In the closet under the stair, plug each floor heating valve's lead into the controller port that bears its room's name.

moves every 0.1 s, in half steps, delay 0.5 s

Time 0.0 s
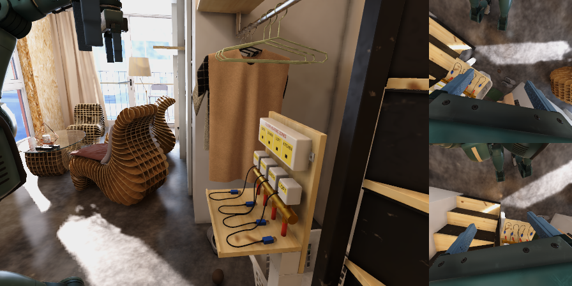C517 R453496348499600500446500584110e444476282 L426497437501600500446500584110e356471433

hold
B501499496
B505497484
B510495468
B515493453
B518490442
B520488434
B521488430
B521488430
B519489435
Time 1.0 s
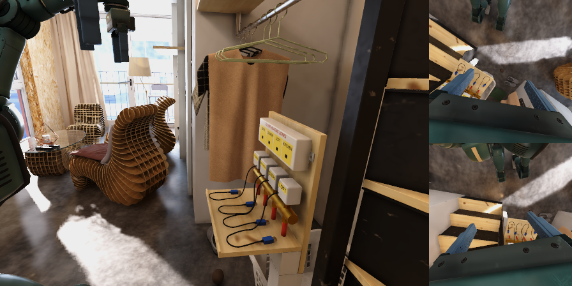C517 R456496343500600500452500588110e444476279 L435497433501600500452500588110e362471433

B517490442
B514492453
B510495468
B505498484
hold
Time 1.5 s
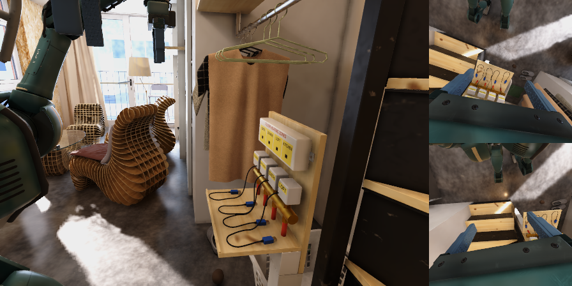C517 R465496320499600500475500597110e438476262 L467497412501600500475500597110e396471431

hold
hold
hold
hold
R500498500 L500504500
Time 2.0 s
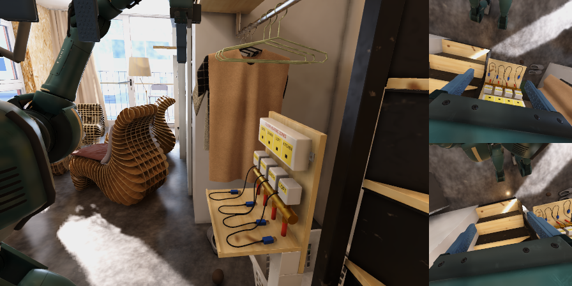C517 R468496307499600500488500599110e432476252 L482497399501600500488500599110e416471425

Re486500512 L500512500e500512500
Re472502519 L500520500e501522498
R499500502e470502522 L499520502e501524498
Re476502517 L500516500e501518498
hold
hold
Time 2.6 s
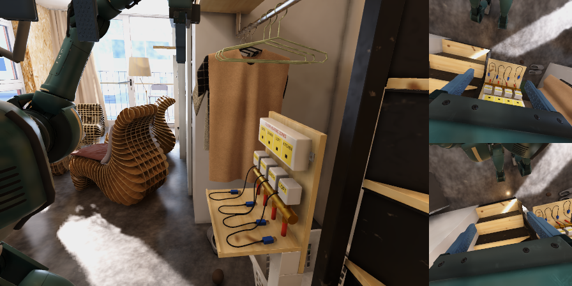C517 R467496308499600500487500599110e432476252 L481497399501600500488500599110e416471426

R500502500
hold
hold
L508518509501500496500e500508520
L518538519501500488500e501516541
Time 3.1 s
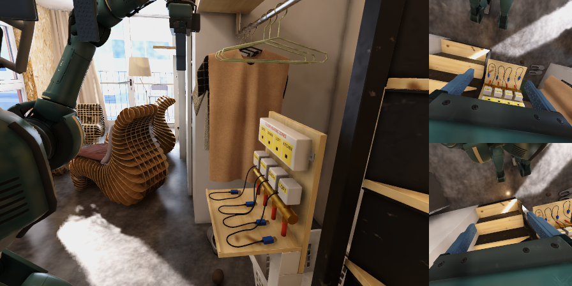C517 R467496308499600500487500599110e426477256 L481502399501600500488500599110e416476425

L528556529502500484500e503530564
L534566537502500481500e511544577
L539576541502500478500e514554582
L542582543504500475500e514564582
L544582545504500475500e512570576
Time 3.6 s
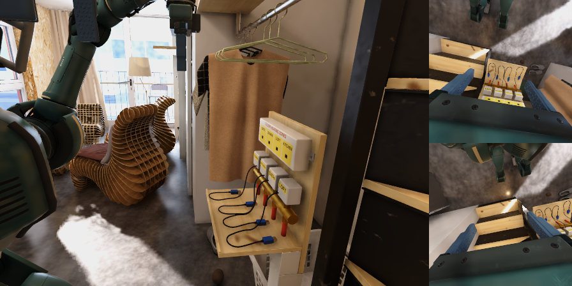C517 R467496307499600500487500599110e426477256 L482503400502600501488500599110e416476427

L544582545503500474500e502562562
L544582545503500474500
L541580542504500475500
L536572538502500478500
L531560535502500481500
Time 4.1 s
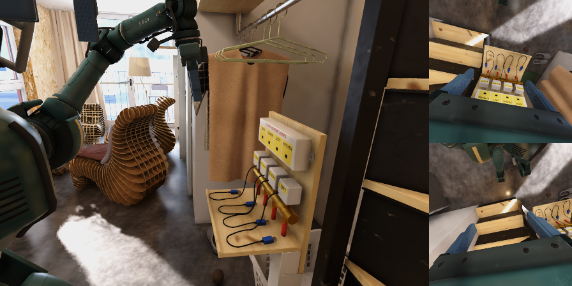C517 R468496308499600500487500599110e426477256 L491521410521598503487500599110e419488447

L523546526503500487500
L518532516503500490500e501530518
L508518509
L502506504500500497500
hold
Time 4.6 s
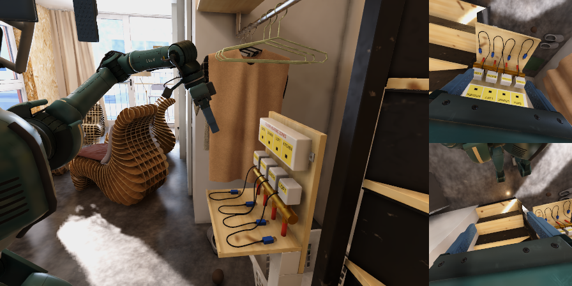C517 R468496308499600500487500599110e426477256 L503542421542590505487500599110e418503460

hold
L511522506499500502460
L521546512499500502460
L529566518500498500460
L535578520501498498460
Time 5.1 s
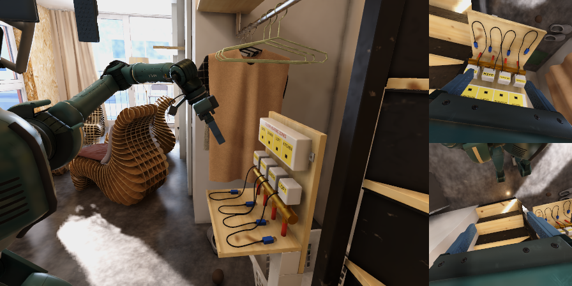C517 R468496308499600500487500599110e426477256 L507550426550586507487500599110e418509464

L538586523500498500460e530536504
L540590524500498500460e534542502
L541590525500498500460
L543590523500498500466
L543590523501498498500
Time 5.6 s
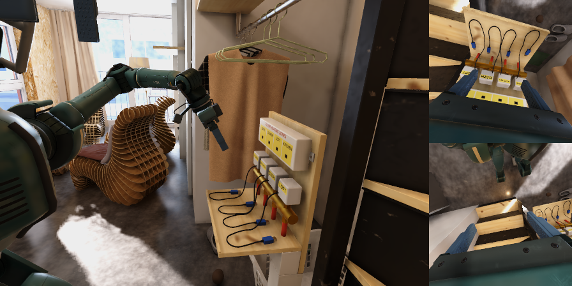C517 R468496308499600500487500599110e426477256 L511559428549587507486500599089e421512465

L540590524501496498500e536548493
L537582521e535550492
L535574520e530538488
L528558517
L519542512500498500500
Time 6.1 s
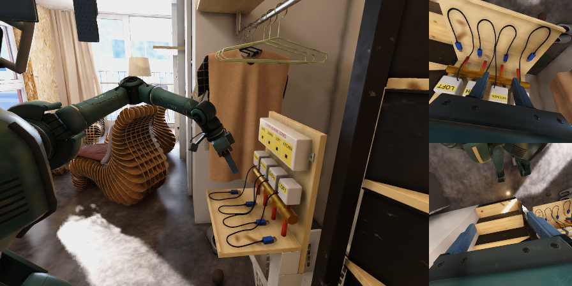C517 R467496308499600500487500599110e426477256 L522583434549587508484500599044e430522464

L511520506
hold
hold
hold
hold
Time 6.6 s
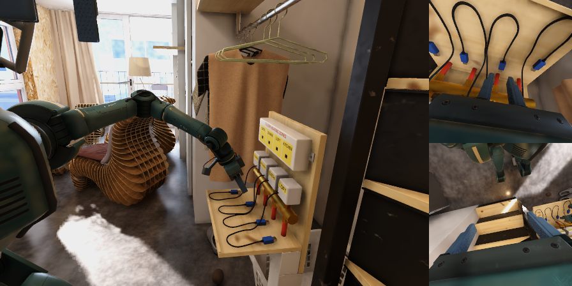C517 R468496308499600500487500599110e426477256 L532604440549587509483500598028e439533461

hold
L507514501
L515526504500498500500
L519534505
L520534503
L513532503
L509528502
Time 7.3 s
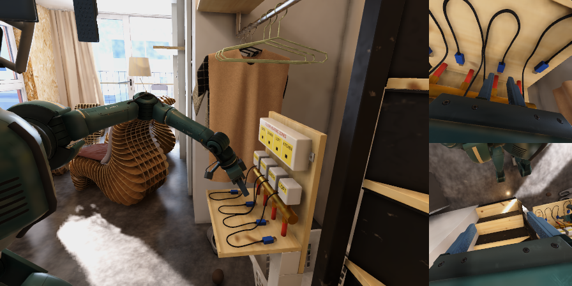C517 R467496308499600500487500599110e426477256 L534607440549587509482500598028e440534460

L506522502
L504516501
L503508500
hold
L500500500
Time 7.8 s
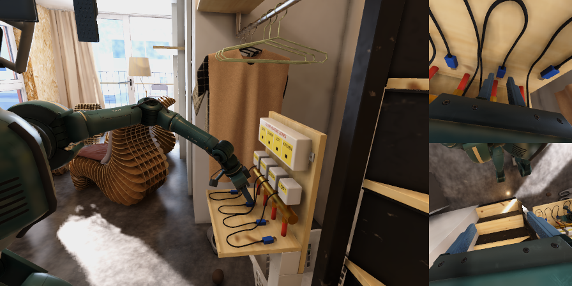C517 R468496308499600500487500599110e426477256 L538615441549587510481500598028e445539457

L500500500500498500472
hold
hold
hold
hold
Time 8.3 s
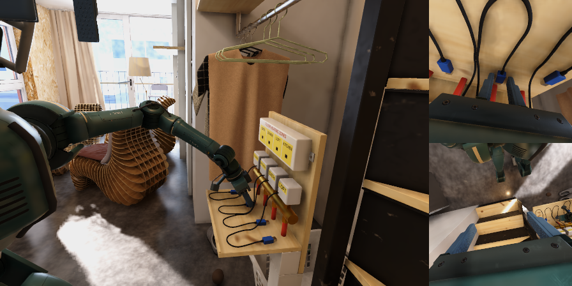C517 R467496308499600500487500599110e426477256 L539618441549587510481500598028e446541456

hold
L493480499
L482460496
L467448494500502500500
L448448492
L433446488500502500500
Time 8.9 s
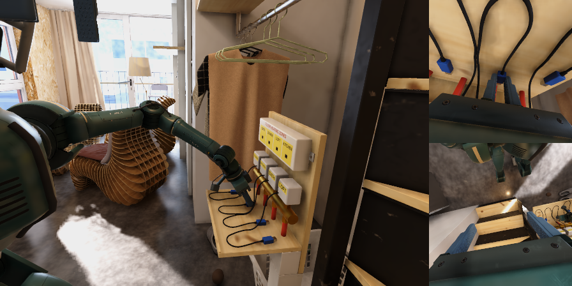C517 R468496308499600500487500599110e426477256 L539618441549587510480500598016e446541456

L427440483500504500500
L435432472499504502500e446464526
L451424459499504502500
L476422446
L495422438
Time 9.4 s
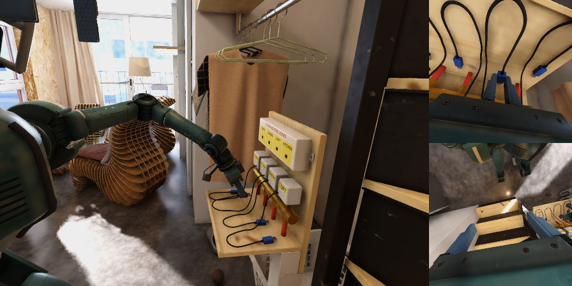C517 R468496308499600500487500599110e426477256 L530607440549587510481500598016e439535461

L509424433500502500500
L513424431
L515424433500502500500
L518424432e532454456
L524424435500502500500
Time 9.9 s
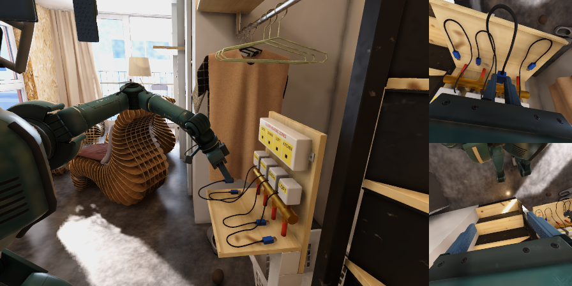C517 R467496308499600500487500599110e426477256 L517587430550586508484500599016e428526467

L533430439
L555450459500502500500
L576470481
L577488499
L566496506
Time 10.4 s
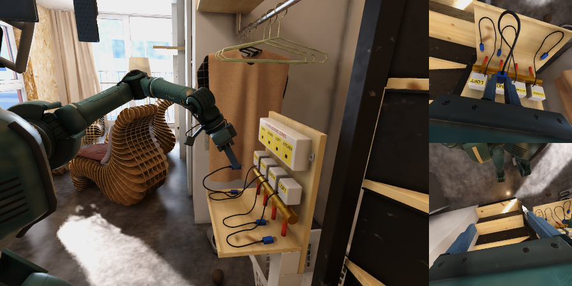C517 R468496308499600500487500599110e426477256 L521567411550587507486500599016e436516458

L552500508
L538502507
L520500503
L507500501
hold
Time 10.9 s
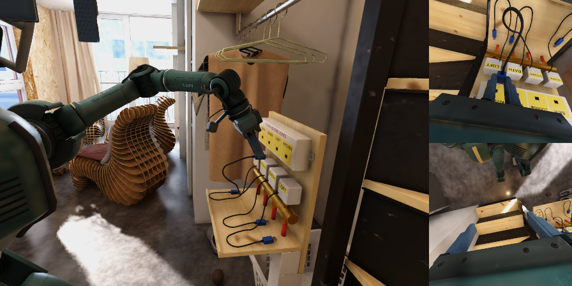C517 R468496308499600500487500599110e426477256 L537557404549587507487500599016e447512444

hold
hold
L504500501
L509502502
L512504501
L512502501501500498500
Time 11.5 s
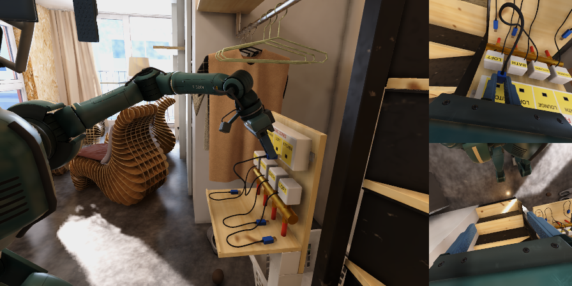C517 R467496308499600500487500599110e426477256 L544557405549587506487500599016e452514439

L510500500
L510500500
L512500501
L510500503
L509500502
L509500502
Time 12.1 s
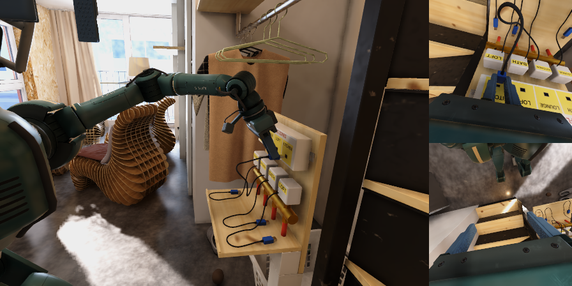C517 R468496308499600500487500599110e426477256 L546558405550587507487500599016e453515438

L512500501
L513500503500500497500
L516500502
L518500504499500494500
L519502505501500493500
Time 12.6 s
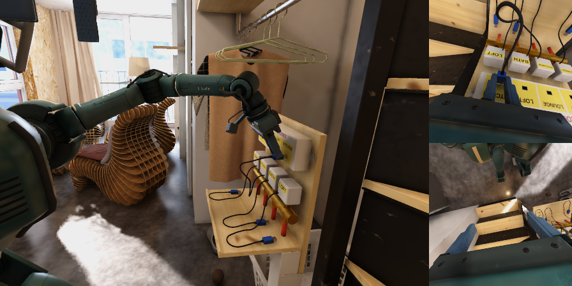C517 R467496308499600500487500599110e426477256 L548558406550587507487500599016e454516436

L522502505502500491500
L525502504502500491500
L522500505501498493500
hold
hold
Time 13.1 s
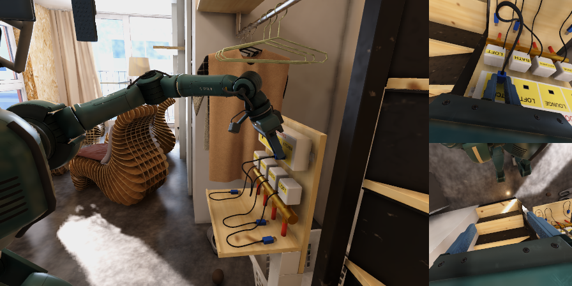C517 R467496308500600500487500599110e426477256 L550558406549587507487500599016e455517434

L518500504501500493500
L513500503499500494500
L510500503500500497500
L506500502
L502500501500500497500
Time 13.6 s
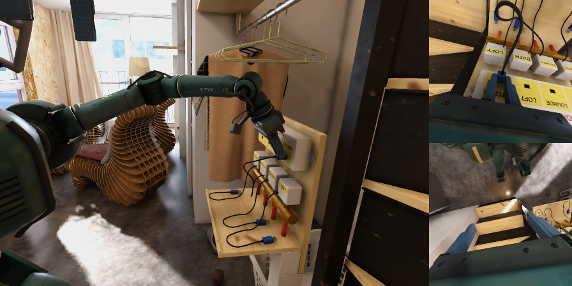C517 R467496308500600500487500599110e426477256 L551558406550586507487500599016e456517434

L499500502498500499500
L497500500
L497500500500500500500
hold
hold
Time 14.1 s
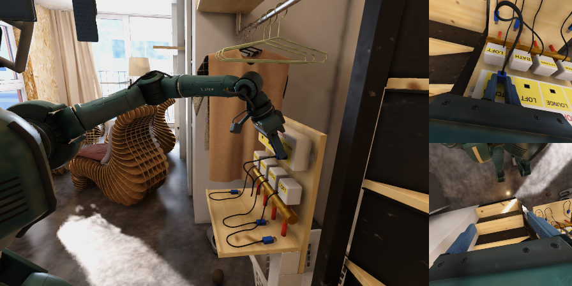C517 R467496308499600500487500599110e426477256 L551558406550586507487500599016e456517434

L497500500502500501511
hold
hold
hold
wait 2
L484484498e487482507
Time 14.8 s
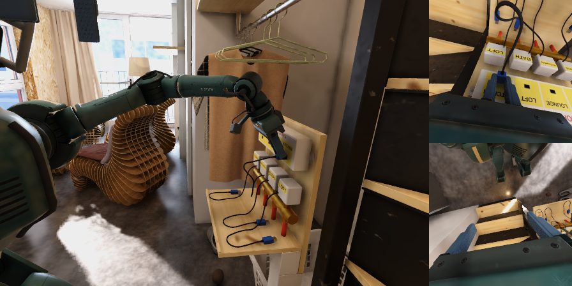C517 R468496308499600500487500599110e426477256 L551558406550586507487500599020e455517434

L464470494
L438470495
L418484494
L405496494499500502500
L401506493
L403520494
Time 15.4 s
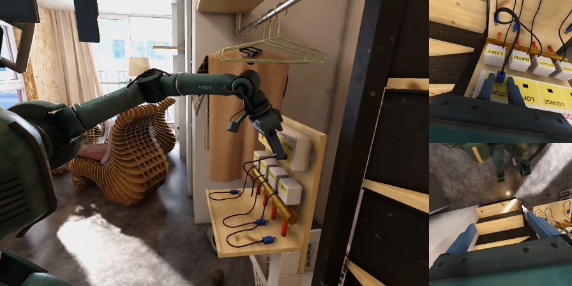C517 R468496308499600500487500599110e426477256 L548555406550586507487500599027e454515435

L409538499e451500546
L431564504
L453584508
L476596511499502502500
L493598512499502502500
